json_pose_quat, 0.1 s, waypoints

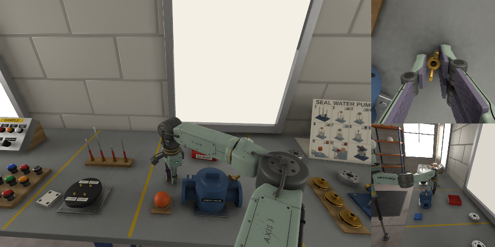R 760 93 819, -1 0 -100, 86 50 0, 16. Base. Camera 247 6 1367, 88 6 -48, 6 -100 0
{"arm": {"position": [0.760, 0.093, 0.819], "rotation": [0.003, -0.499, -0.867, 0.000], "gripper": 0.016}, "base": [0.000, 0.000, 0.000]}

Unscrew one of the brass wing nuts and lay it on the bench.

{"arm": {"position": [0.760, 0.093, 0.820], "gripper": 0.026}, "base": [0.001, -0.001, 0.001]}
